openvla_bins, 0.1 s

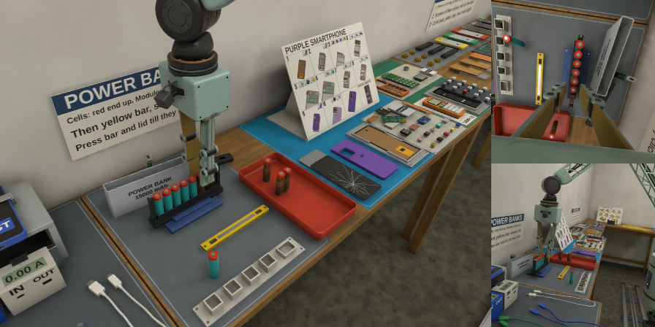R -101 14 794, -3 79 61, -66 -47 58, 35. Camera 597, 3 -79 -61

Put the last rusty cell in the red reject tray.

128 128 128 128 128 128 0
